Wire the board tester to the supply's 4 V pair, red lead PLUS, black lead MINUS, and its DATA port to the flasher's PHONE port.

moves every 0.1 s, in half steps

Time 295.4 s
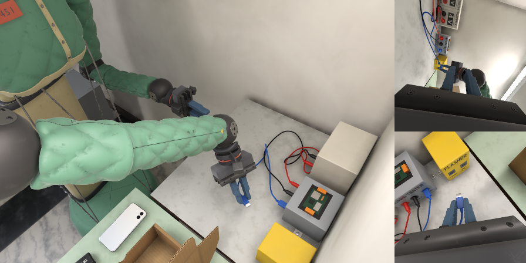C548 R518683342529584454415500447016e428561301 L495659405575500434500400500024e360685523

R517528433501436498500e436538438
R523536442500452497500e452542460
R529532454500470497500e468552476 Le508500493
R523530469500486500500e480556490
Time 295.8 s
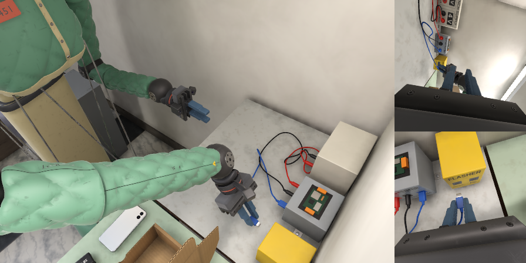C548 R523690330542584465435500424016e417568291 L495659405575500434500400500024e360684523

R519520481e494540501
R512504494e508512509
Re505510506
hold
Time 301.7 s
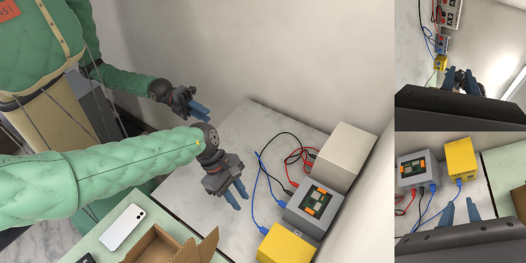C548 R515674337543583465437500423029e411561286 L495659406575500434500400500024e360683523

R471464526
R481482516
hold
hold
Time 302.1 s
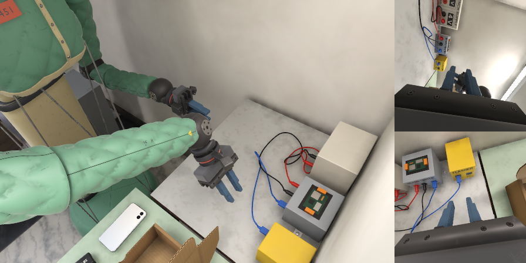C548 R511669340543583465436500423029e410559284 L495659406575500434500400500024e360684523

hold
hold
hold
hold
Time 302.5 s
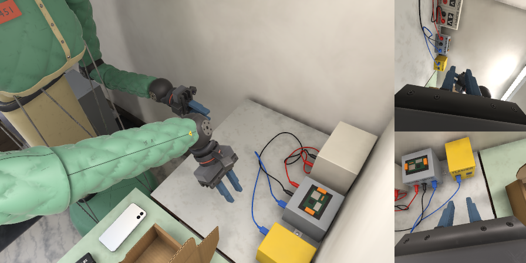C548 R511669340543583465436500423029e410559284 L495659406575500434500400500024e360684523

hold
hold
hold
hold
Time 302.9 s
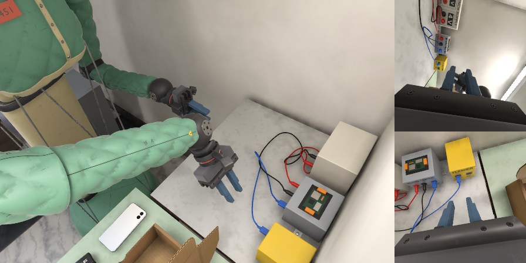C548 R511669340543583465436500423029e410559284 L495659406575500434500400500024e360684523

done
